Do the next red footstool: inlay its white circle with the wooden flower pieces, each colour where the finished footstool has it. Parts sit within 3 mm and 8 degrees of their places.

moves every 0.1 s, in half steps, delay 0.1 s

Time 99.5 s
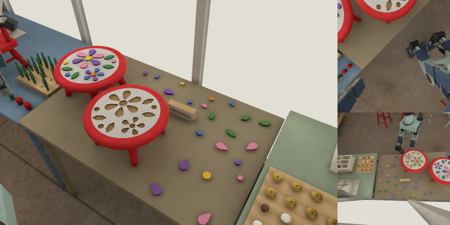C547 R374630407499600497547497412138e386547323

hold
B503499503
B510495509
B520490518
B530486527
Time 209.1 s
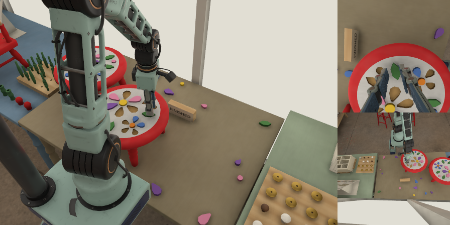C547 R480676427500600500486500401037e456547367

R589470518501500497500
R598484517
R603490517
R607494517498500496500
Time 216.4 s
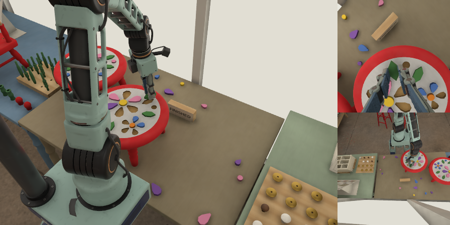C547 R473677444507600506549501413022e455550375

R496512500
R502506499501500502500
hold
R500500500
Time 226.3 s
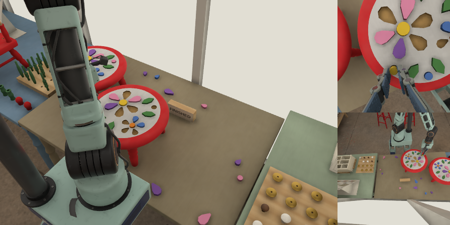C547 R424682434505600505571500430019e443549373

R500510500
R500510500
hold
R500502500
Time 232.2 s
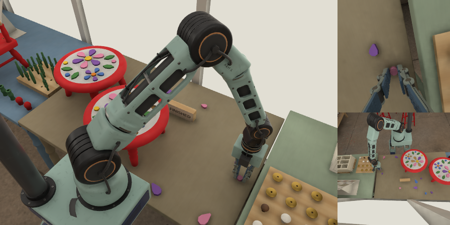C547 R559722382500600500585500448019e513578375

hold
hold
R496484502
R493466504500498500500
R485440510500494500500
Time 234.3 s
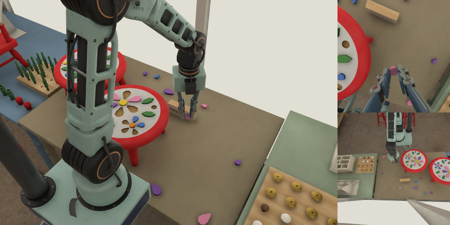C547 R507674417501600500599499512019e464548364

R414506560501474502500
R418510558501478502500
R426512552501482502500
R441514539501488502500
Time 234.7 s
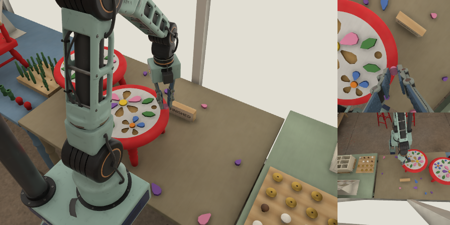C547 R486675431501600500595500532019e461549370

R461514525501492502500
R482514512
R496512505
hold
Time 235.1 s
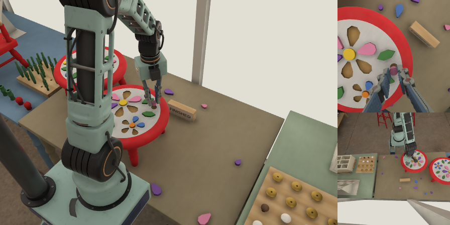C547 R479679436500600500593500537019e461550373

hold
hold
R502506499
R502512499
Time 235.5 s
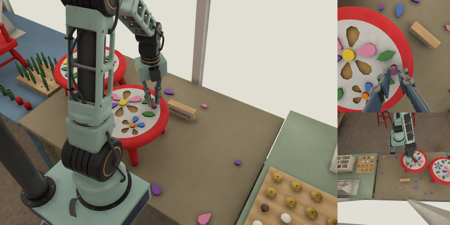C547 R479679436500600500593500537019e462550374

R501514502
R500512500
R500510500
R500510500
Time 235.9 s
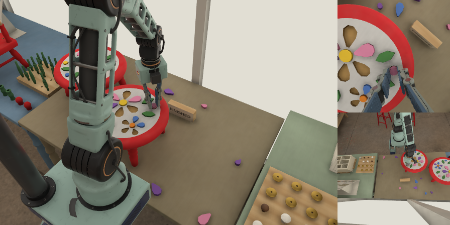C547 R479682436500600500593500537019e462551376

R500510500
R500508500
R500504500
hold
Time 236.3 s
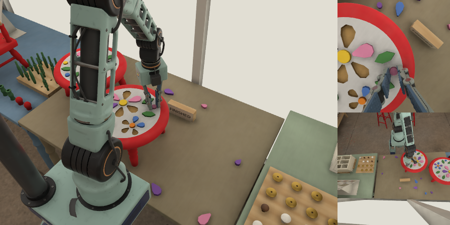C547 R479684436500600500593500537019e463551377

hold
R500502500500498500510
R500502500500498500506
R500502500500500500500
hold
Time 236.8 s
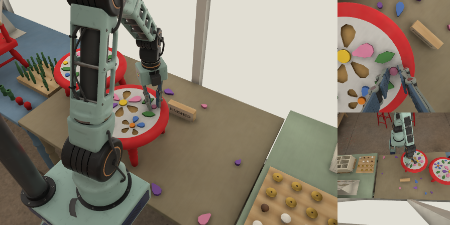C547 R479684436500600500593500538025e463551377

R500496500
R500484500
R500468500
R500458500
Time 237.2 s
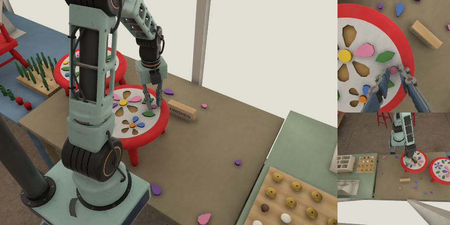C547 R479680436500600500593500538025e462550374

R500456500
R500464500
R500478500
hold
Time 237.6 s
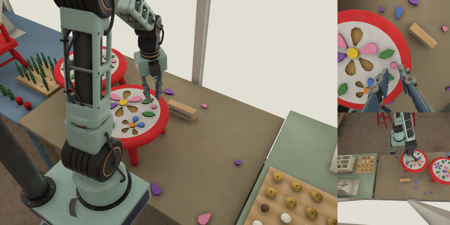C547 R479672436500600500593500538025e460548369

hold
R500500500
hold
hold
B500504500
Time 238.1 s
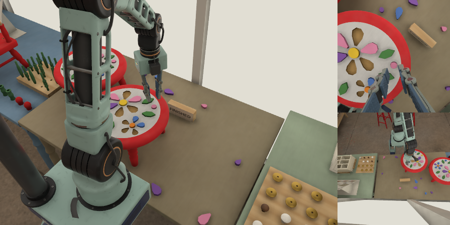C547 R479672436500600500593500538025e460548369

B499508500
B499512500
B499516500
B499520499
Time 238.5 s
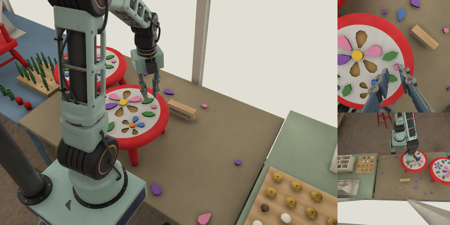C547 R475672439500600500593500538025e455548372

B499523499
B498526500
B498529500
B498532500
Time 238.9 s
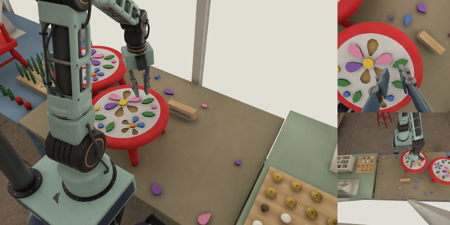C547 R465672444500600500593500537025e445548377

B498534499
B498535499
B498537499
B498538500
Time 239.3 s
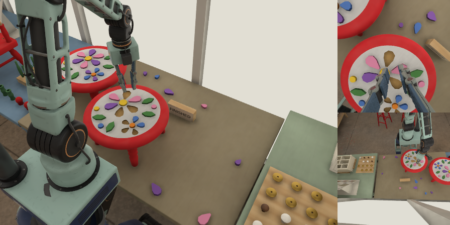C547 R451672452500600500593500537025e432548385

B498537500
B497537499
B497537499
B498536500
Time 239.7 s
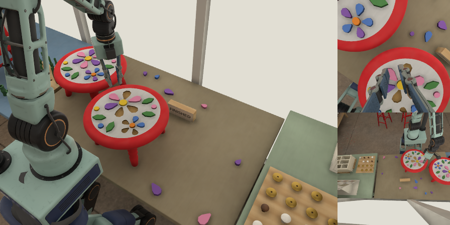C547 R437672460500600500593500537025e417548393

B498534500
B498532499
B498530499
B499527500
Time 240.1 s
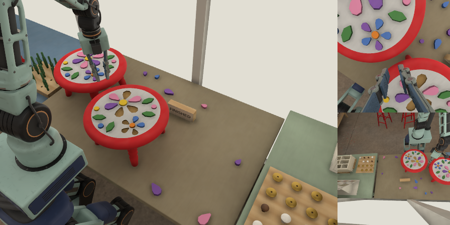C547 R425672467500600500593500537025e405548400

B499524500
B499520500
B499517500
B499513500
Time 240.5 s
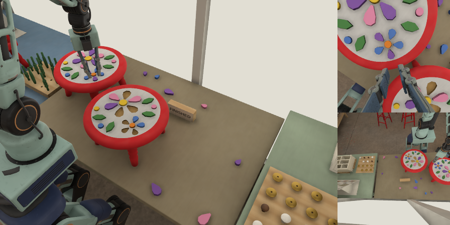C547 R416672471500600500593500537025e397548405

B499509499
B499505499
hold
hold
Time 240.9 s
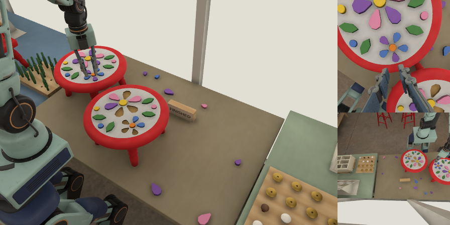C547 R414672472500600500593500537025e394548406

hold
R509500486
R520500469500500500522
R535500447
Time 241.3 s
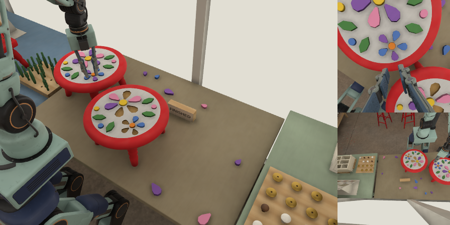C547 R417672469500600500593500537026e394548404

R546500430500498500500
R553500417
R557500412500498500500
R557500412500496500500
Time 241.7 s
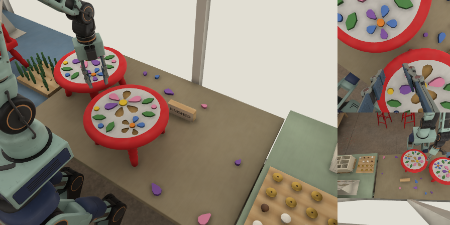C547 R428672452500600501593500538047e393546394

R559500411497496499500
R557500412497496499500
R557500412497496499500
R559500411499496498500
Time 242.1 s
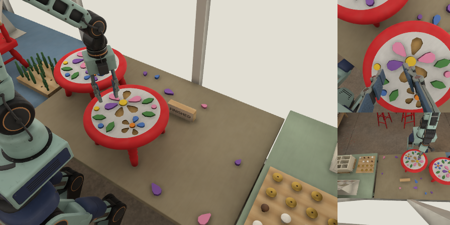C547 R440672433499600501591500541047e391545387

R558500410499494498500
R559500411497494499500
R559502411497496499500
R559504411497496499500
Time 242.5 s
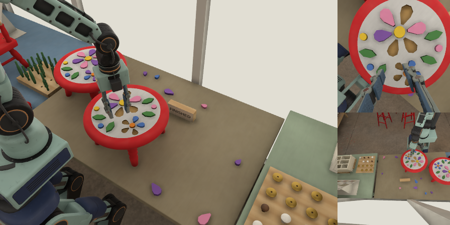C547 R451672415499600501590500544047e392545385

R561506410497496499500
R558510414497496499500
R558512414499496498500
R559518411499496498500
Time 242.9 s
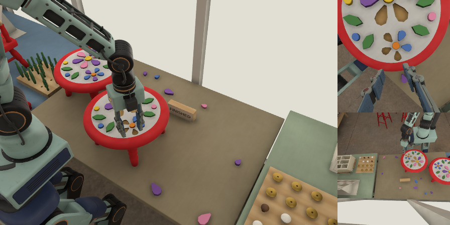C547 R466674393499600501588500547047e401546387

R558524414497496499500
R555532418497496499500
R551542422499494498500
R543558433
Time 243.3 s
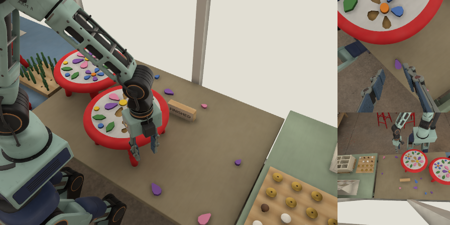C547 R478681375499600501586501551047e417551387

R534574450498496496500
R520588473498496496500
R506600490499496498500
R502598499499496498500
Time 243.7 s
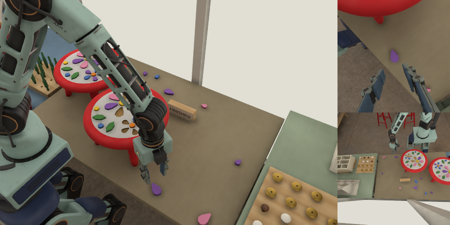C547 R483700367499600501585500553047e434560385

R499590503
R497568504499498498500
R499548503
R501528502
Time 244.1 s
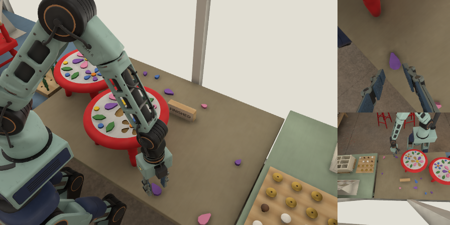C547 R483716367500600500584500554047e445568383

R500516500
hold
hold
R499500503
hold
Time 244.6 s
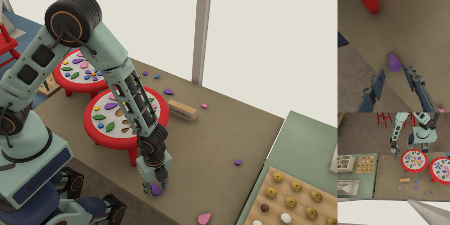C547 R483718367500600500584500554047e447569382

hold
hold
R502512504
R504524507
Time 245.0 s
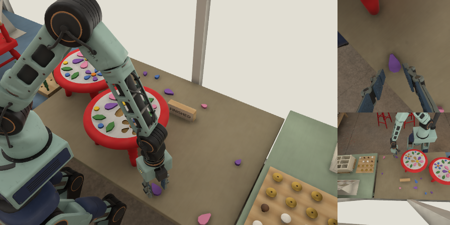C547 R483719368500600500584500554047e447570382

R503520505
R501508502
hold
R500502500
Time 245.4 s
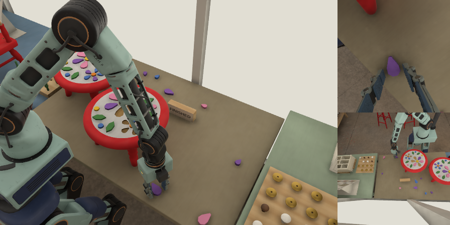C547 R483722369500600500584500554047e449572382

R500500500500500500460
R500500500500500500460
R500500500500500500460
R500500500500500500465
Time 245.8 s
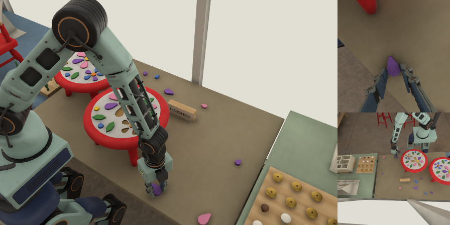C547 R483722369500600500584500554031e449572382

hold
hold
hold
hold
R500482500
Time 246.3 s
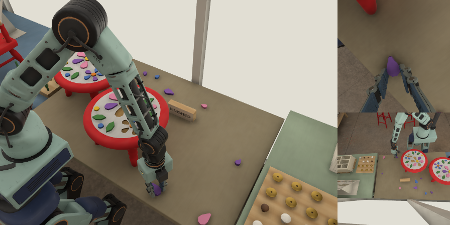C547 R483722369500600500584500554030e449572382

R501460502e473474517
R498430505500498500500e453458523
R496408509500496500500e434446525
R495396512501492502500e424442519
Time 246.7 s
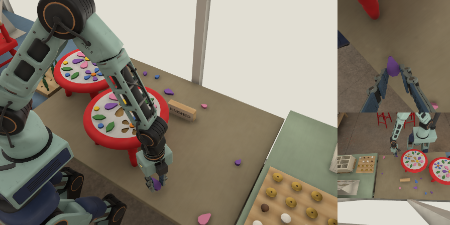C547 R483708370501600500583499555030e439563386

R494390515499490503500
R493390520499488503500
R489394531499488503500
R483408548498488501500
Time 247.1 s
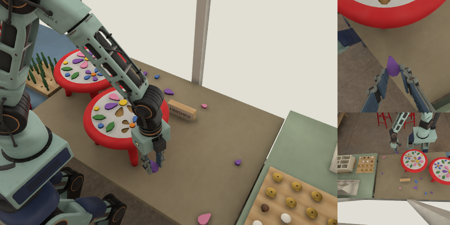C547 R481684374500600500578500562030e420552388

R476422570500488500500
R468446588501488502500
R465466599501488502500
R463486604501488502500
